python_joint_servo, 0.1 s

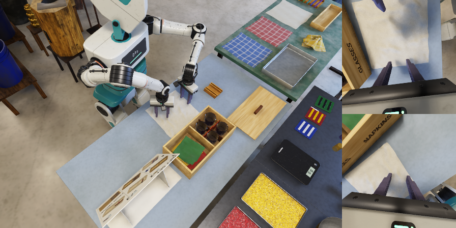R joints 128 7 -140 116 -61 40 137, 365 -75 70, 0 0 -100, -87 -49 0, 52. L joints 84 33 -92 107 84 -86 -33, 421 110 63, 0 0 -100, -95 30 0, 52. Torso joints 368. Base. Camera 757 -686 1211, -26 48 -84, 85 53 4
right.servo_j([2.238, 0.126, -2.446, 2.020, -1.060, 0.698, 2.397])
right.gripper.move(0.052)
left.servo_j([1.471, 0.573, -1.613, 1.864, 1.458, -1.502, -0.576])
left.gripper.move(0.052)
torso.move(0.368)
base.move(0.000, 0.000, 0.000)

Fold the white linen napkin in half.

right.servo_j([2.193, 0.176, -2.394, 2.019, -1.138, 0.762, 2.355])
left.servo_j([1.470, 0.574, -1.613, 1.864, 1.458, -1.501, -0.573])
torso.move(0.367)
